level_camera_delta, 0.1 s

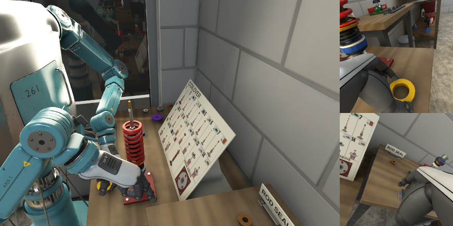R -96 409 328, 2 99 14, 99 0 -16, 72, tips 15 -12 123, 16 105 124, 6 44 74. L -228 615 544, -27 88 -39, -82 0 58, 34, tips 16 -12 124, 15 -78 125, 6 -44 69. Base. Camera 1329, 0 51 86, 100 0 0

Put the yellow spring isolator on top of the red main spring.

R500500500500500500499t500500500i500500500m500500500 L501499501500500500485t500485498i501513498m500500497 B500500500
